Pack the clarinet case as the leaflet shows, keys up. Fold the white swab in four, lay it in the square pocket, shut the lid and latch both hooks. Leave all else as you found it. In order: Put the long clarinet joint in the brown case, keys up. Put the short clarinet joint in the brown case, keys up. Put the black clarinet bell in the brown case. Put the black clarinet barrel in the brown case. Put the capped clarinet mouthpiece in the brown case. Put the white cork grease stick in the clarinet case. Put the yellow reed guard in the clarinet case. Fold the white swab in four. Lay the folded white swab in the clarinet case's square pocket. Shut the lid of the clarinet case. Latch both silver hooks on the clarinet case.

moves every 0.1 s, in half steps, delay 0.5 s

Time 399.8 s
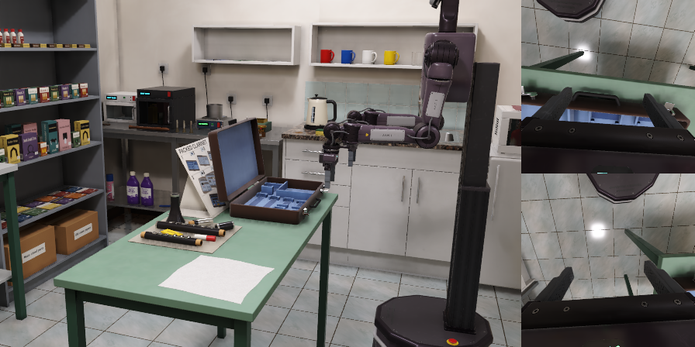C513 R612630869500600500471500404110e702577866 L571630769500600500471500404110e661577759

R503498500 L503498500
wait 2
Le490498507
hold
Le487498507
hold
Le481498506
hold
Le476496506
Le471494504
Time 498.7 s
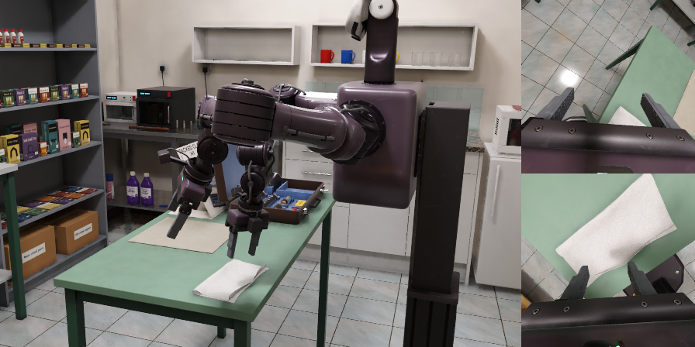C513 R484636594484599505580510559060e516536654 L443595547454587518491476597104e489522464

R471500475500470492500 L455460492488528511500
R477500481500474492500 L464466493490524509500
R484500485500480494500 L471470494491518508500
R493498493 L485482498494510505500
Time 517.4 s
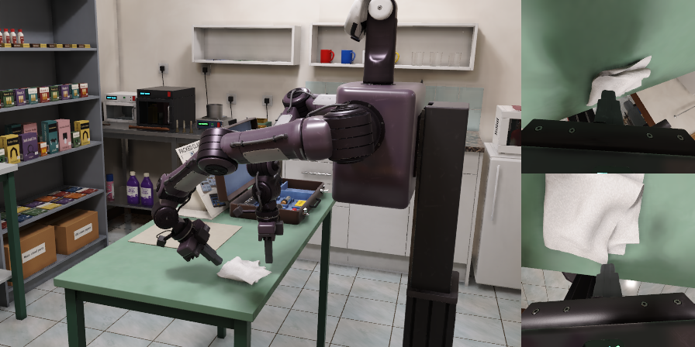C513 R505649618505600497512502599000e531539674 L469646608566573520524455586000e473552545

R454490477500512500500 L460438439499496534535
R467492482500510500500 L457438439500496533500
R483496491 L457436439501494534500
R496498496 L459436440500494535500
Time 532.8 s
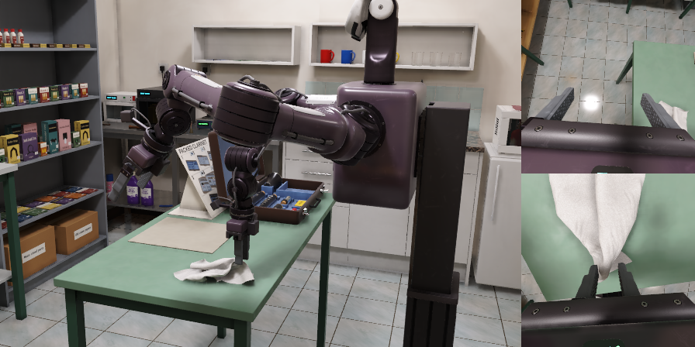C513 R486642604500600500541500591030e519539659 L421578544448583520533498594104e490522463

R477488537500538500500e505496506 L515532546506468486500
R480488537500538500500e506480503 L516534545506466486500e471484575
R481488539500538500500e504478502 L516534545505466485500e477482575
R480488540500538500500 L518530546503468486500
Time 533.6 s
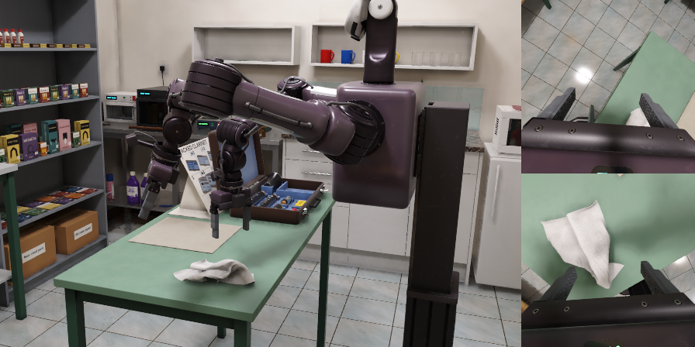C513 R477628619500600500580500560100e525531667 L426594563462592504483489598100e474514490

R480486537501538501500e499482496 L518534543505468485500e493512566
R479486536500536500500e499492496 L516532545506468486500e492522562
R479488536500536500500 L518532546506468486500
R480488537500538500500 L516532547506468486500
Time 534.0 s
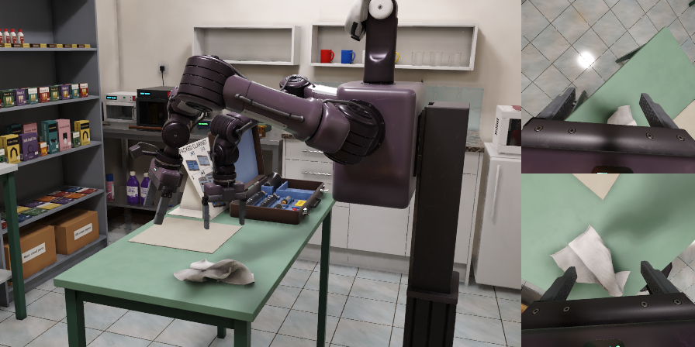C513 R472626627500600500594500535100e527529669 L429601574472596499458489590100e471513505

R480488537500538500500 L515532546505468485500
R480488535500534500500 L516530545505470487500
R482488530500532500500 L515526540505472487500
R488490525501526501500e493492490 L514522530505476490500
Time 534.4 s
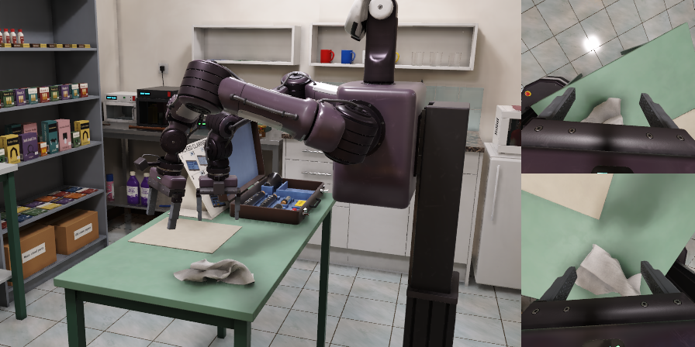C513 R466623636500600500600500507100e527527669 L433609584484599497436491576100e469516518

R489492518501520501500e489488485 L510516523505482493500
R495494510e491490487 L508508512
Re492500491 L501500501500498500500
R503498497500500500500
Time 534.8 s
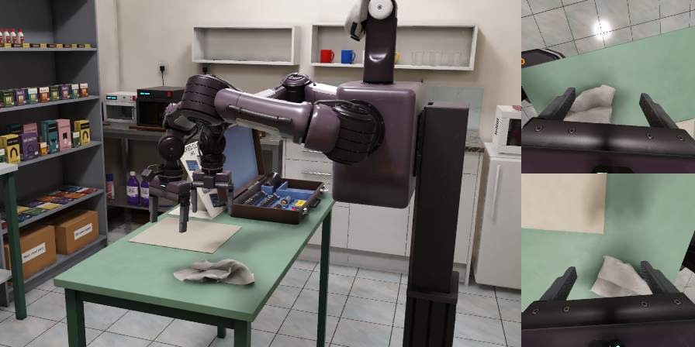C513 R461621644500600499598500479100e528528669 L436616594495600498419497558100e468523529

R503498497 L503498497500500500500
L503500497
hold
L502498496
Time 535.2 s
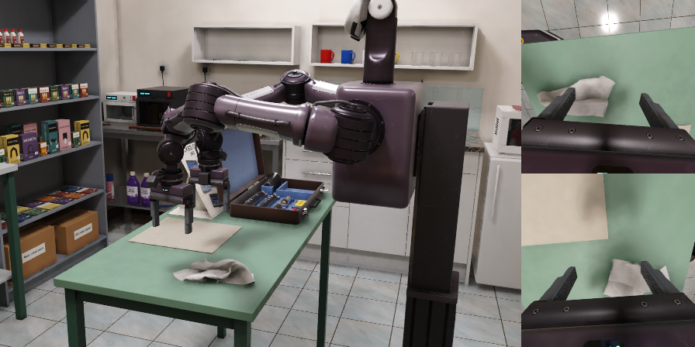C513 R459620648500600500595500467100e527525668 L437619599500600500413500549100e469527534

L502498496
L502498496
hold
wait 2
R502528482496508501493 L507528510503508497493
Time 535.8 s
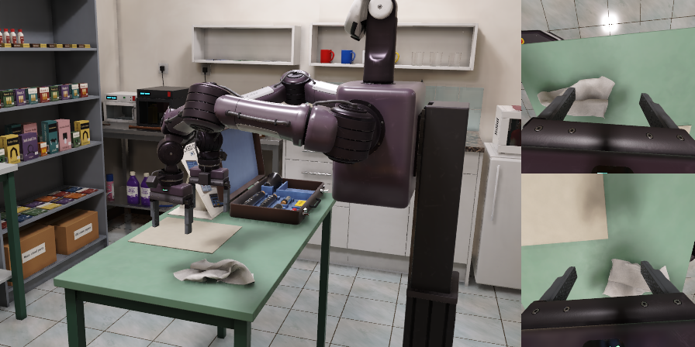C513 R459620648500600500594500467100e527526668 L437619599500600500413500549100e469527534

R501558466493516501500 L510560523506514495500
R499578457490522501493 L511580530507518490493
R498584450487524504500 L513586535509522489500
R499588449487526504493 L515590535509522492500
R501586453490524504500 L516588532509520492493
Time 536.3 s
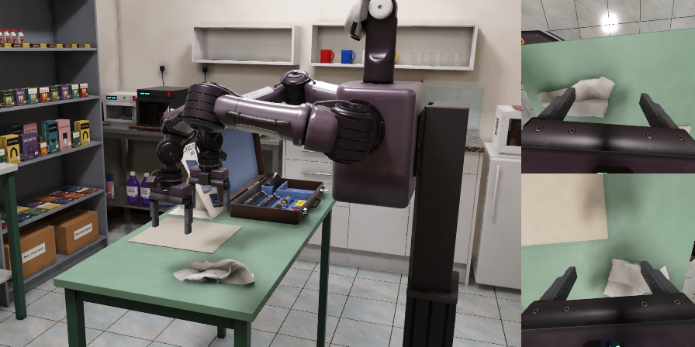C513 R459620647500600499594500467100e527526668 L437620599500600500413500550100e469527534

R503582465493516504493e490554480 L512580519506512495500
R504574483496508501500 L507570507504506499493
R502552493 L503550500
R502532496499500501493 L503530497500500500493
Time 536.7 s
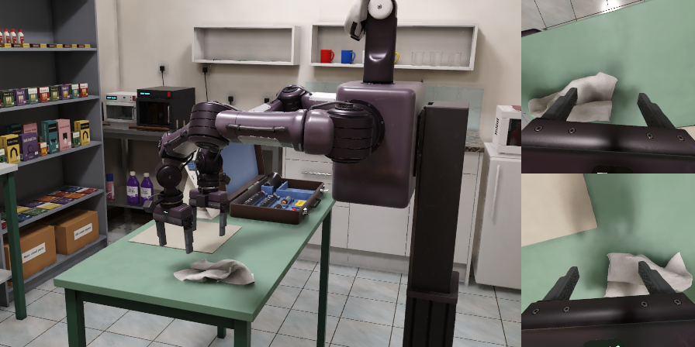C513 R459638637498600491587498451093e525537667 L440638606508600505422503562093e470538542

R503514500 L504512496500500500493
R504508499500500500493 L504504496500500500493
R504508499 L504504496500500500493
R507508496499498496493 L506504495499500499493
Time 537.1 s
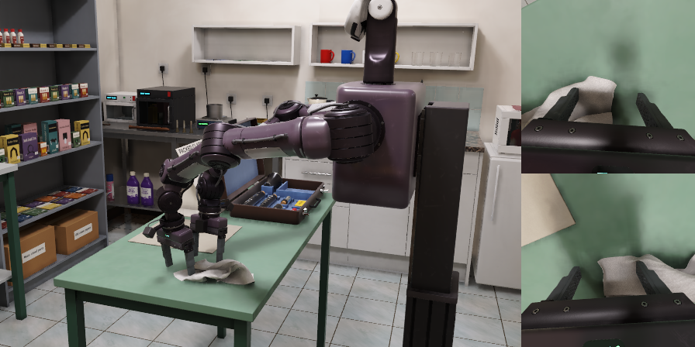C513 R458657631495599487582496442086e523550663 L441656610512599508428503569086e477553552

L507502493499500499493
R512506495497500497493 L507502493499500499493
hold
R512506495499498496493 L509502492499500499493
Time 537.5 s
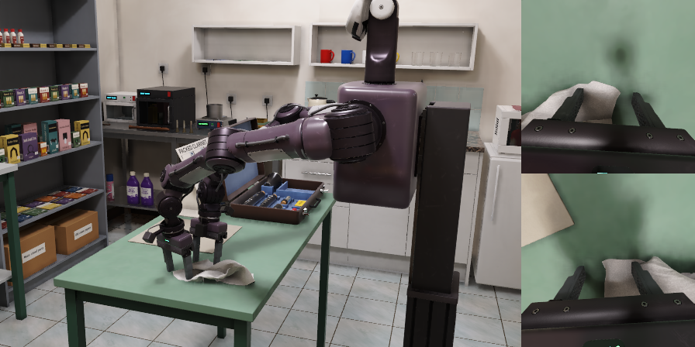C513 R458658632493599487581498442071e523551663 L441657611511599508428503569072e478554553

hold
R509506495499500496493 L507502493499498499493
hold
R509506495499498499493 L507502493500500500493
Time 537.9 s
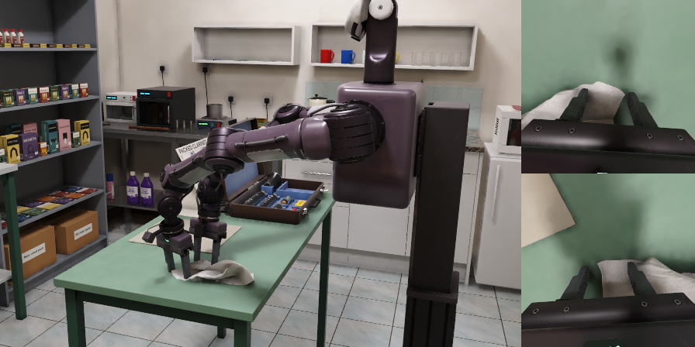C513 R457658632493599487581498442059e523551663 L440657611512599508428503569061e478554553

hold
R510506496499500499493 L506502495499500499493
hold
R506506497500500497493 L504502496500500500493
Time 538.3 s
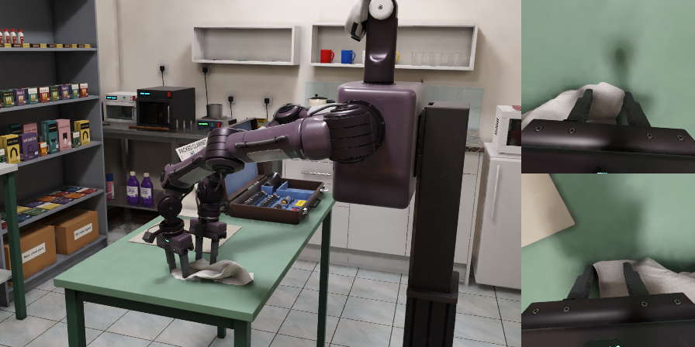C513 R457658632494599487581498442046e523551663 L441657611512599508427503569048e478554554

hold
R504506499500500500493 L502502496501500501493
hold
R503506500500498500493 L503504497500500500493
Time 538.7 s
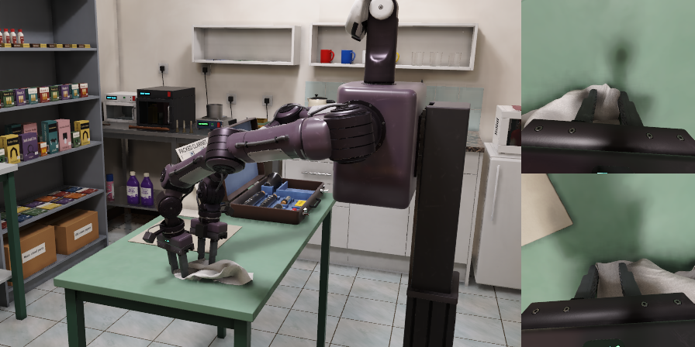C513 R458658631494599487582498442032e523551663 L441657610512599507428504569034e478554554

hold
R503506503500500500495 L503504497500500500495
hold
R503508500500500500497 L502504496500498500497
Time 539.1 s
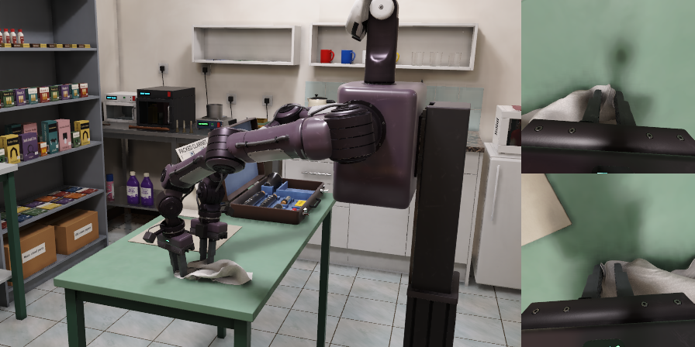C513 R458658631494599487581497442019e523551663 L441657610512599508428503569020e478554553

hold
L504504496500500500497
hold
R506508500501500499497
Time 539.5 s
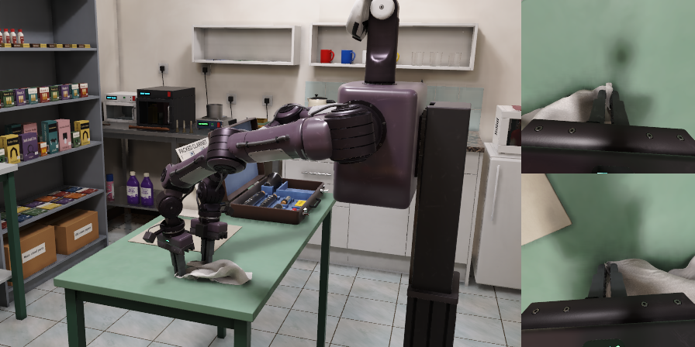C513 R458658631494599486582497442007e523551663 L441657610512599507428504569008e478555554

hold
hold
R506494503 L503490492
R505480506500498500500 L502474487500498500500
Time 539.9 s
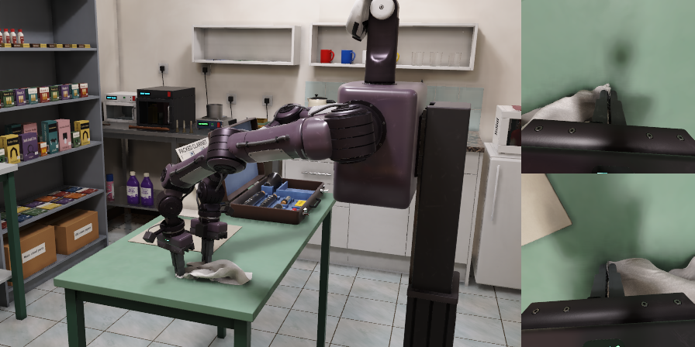C513 R458658631494599486582497442002e523551663 L441657610512599507428503569002e478555554

R505462506501496501500 L502458482499492501500e477464466
R508452506503494500500 L505448473500486503500e469458458
R510446507504490499500 L508446468498480504500
R507444507507486499500 L509446465497476506500
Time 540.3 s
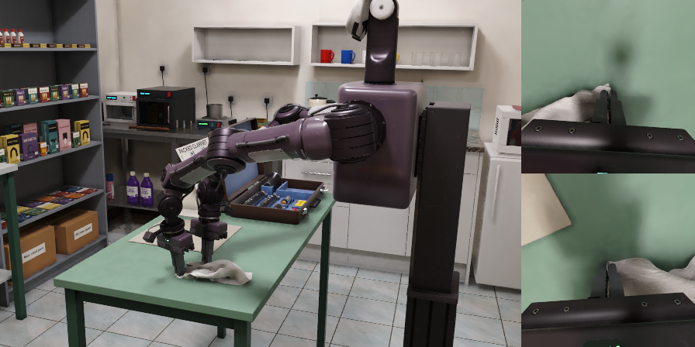C513 R458657631495599487582496442002e523551663 L441657610512599507428503569002e478555554

R505450506507484499500 L510450466497476506500
R504450507506484500500 L508452468498476504500
R507454507506486500500 L510458472497476503500
R505462506504488499500 L508464476497480503500
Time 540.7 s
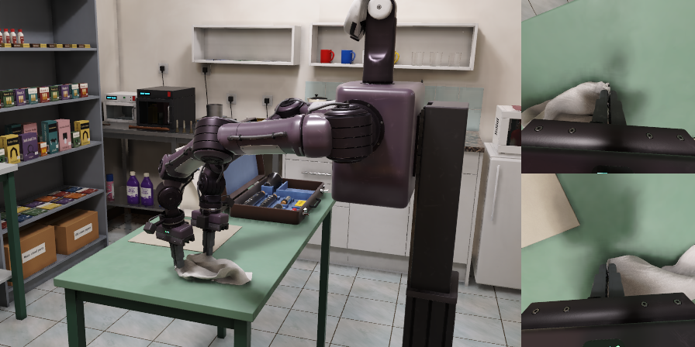C513 R459650633495599488583497445002e525547666 L441648607510599508422503563002e472547545

R506478503 L506480486
L503494494
R501500499501500501500
R500500500
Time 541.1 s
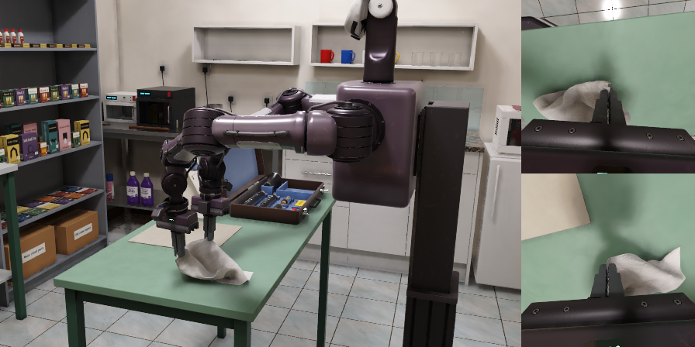C513 R460638635496600492589500455002e525539668 L442638599504600507412500548002e467540532

L501498499
R504494499 L503494497
R514476495501500499500e500482500 L512476489499498501500
R526454490503498497500 L522454483497498503500
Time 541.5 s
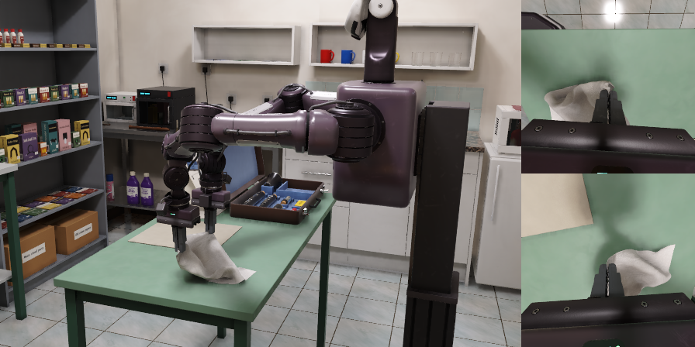C513 R461635636497600493591500459002e525536668 L443634597503600506409500542002e467538528

R535436485504498499500 L531436474496500501500e500458476
R540426482504500499500e512460508 L537428472494500503500e505438482
R545424481506500497500e513442502 L540426469494500503500e509430481
R548428481504500496500e514440498 L542428469496500501500e511432479
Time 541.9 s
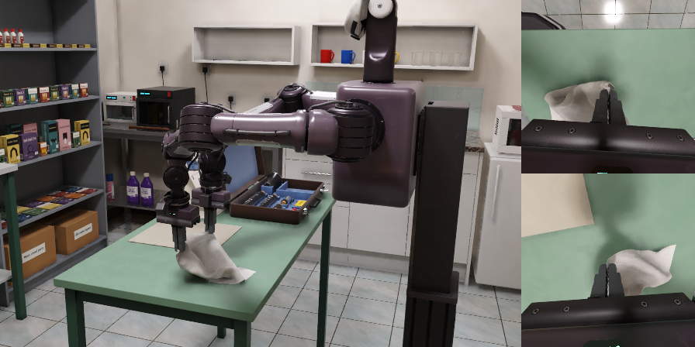C513 R461634636497600494591500459002e526536668 L443633597503600506409500542002e467538528

R548438481503500497500e517444498 L544436468496500498500e515438481
R546444479501500499500e520448498 L542444469497500500500e515448478
R549448479501500499500e521448497 L544450471497500500500e515458475
R552452480501500499500e523456498 L547452471e518456475
